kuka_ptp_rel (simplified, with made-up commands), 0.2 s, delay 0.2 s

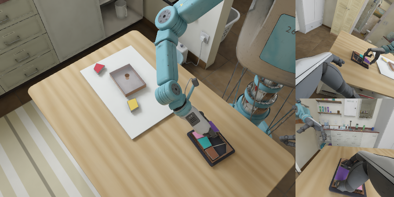R joints 35 44 -47 84 101 -61 -26, 404 -162 872, -45 39 -80, 66 76 0, 26, tips 15 18 124, 15 75 125, 7 44 65. L joints -1 45 -31 132 47 -46 73, 308 70 939, -21 -85 -49, -93 2 36, 96, tips 15 12 123, 21 -106 124, 4 -106 125. Torso joints 373. Base. Camera 879 -169 1667, -50 -26 -82, -46 89 0

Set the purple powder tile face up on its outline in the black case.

R: PTP_REL {A1 -0.33, A2 -0.46, A3 -0.07, A4 -0.77, A5 -0.08, A6 0.22, A7 -0.76}
R: GRIP(11.2)
